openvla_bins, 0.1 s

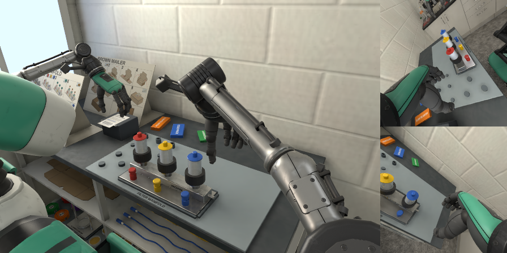R 72 53 617, 3 89 46, 57 -39 72, 65, tips 15 7 125, 21 87 125, 4 86 125, -13 87 122, -27 89 109. L -276 -55 955, 3 89 46, -91 -17 38, 70, tips 15 -4 125, 21 -89 125, 4 -90 126, -13 -90 122, -27 -90 109. Base. Camera 564, -2 -89 -45

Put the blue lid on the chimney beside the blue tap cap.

done
